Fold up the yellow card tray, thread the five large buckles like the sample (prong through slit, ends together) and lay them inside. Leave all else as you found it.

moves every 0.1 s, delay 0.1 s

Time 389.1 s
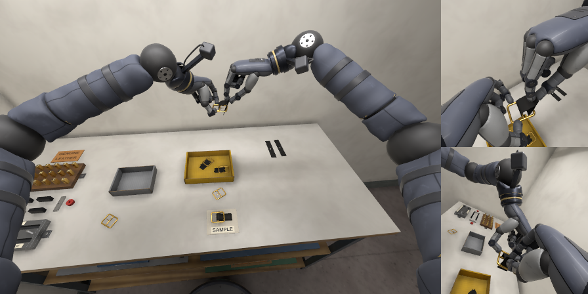C546 R504564359456590494411458517000t516540623i516554624m507545563r490543556l478542551e593558303 L494575361546589491486498401021t517479607i517430608m506456566r490458559l479459553e400553302 E500546

hold
R501499499
hold
hold
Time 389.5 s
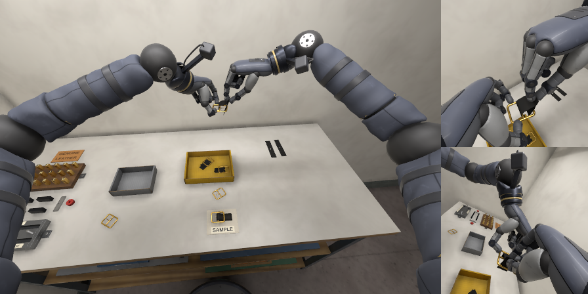C546 R504564359456590494411458517000t516540623i516554624m507545563r490543556l478542551e593558303 L494575361546589491486498401021t517479607i517430608m506456566r490458559l479459553e400553302 E500546

hold
R499502500
R498505499
R496507499502501500500
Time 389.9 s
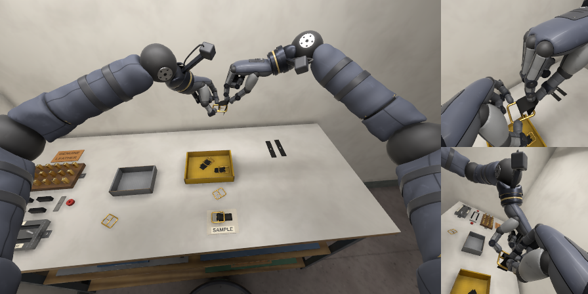C546 R504565359456590494411458517000t516540623i516554624m507545563r490543556l478542551e593558303 L494575361546589491486498401021t517479607i517430608m506456566r490458559l479459553e400553302 E500546

R495507500503501499500
R495507499504501499500
R495506499504501500500
R497504499503501500500
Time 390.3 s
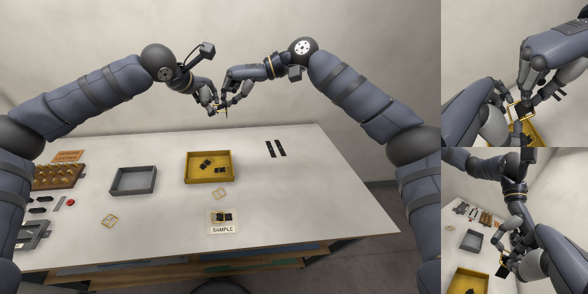C546 R502568359457590499411458517000t516540623i516554624m507545563r490543556l478542551e594559303 L494575361546589491486498401021t517479607i517430608m506456566r490458559l479459553e400553302 E500546

R498502500502500499500
hold
R499500500501500500500
hold
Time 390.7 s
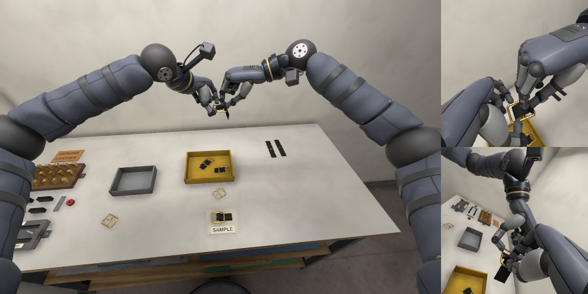C546 R501569359458591501411458516000t516540623i516554624m507545563r490543556l478542551e594560303 L494575361546589491486498401021t517479607i517430608m506456566r490458559l479459553e400553302 E500546

hold
R500499500
R500498500t500503499i500497499m500500502r500499502l500499501
Rt500495500i500505500m500498506r500498506l501498505
R501498499t500489501i499510501m500499507r500499506l500499506
